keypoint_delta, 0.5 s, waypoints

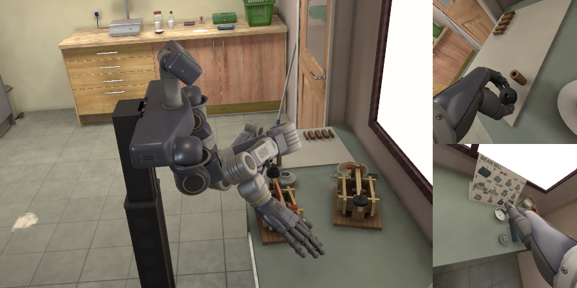R 123 765 854, -1 100 2, 87 2 -50, 28, tips 56 104 74, 27 141 100, 4 153 102, -18 144 97, -40 121 87. L 183 1067 1797, 0 100 0, -52 0 -86, 36, tips 15 -21 124, 24 -72 125, 6 -72 125, -10 -41 59, -21 -40 53. Base. Camera 1908, -3 48 88, 100 7 0

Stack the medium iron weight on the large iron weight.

R500500500504500499496499503t500500500i500503496m500499500l499502497 L522469462505499514495499484t502479495i498512498m500511497r500499498l500499498 B500500500
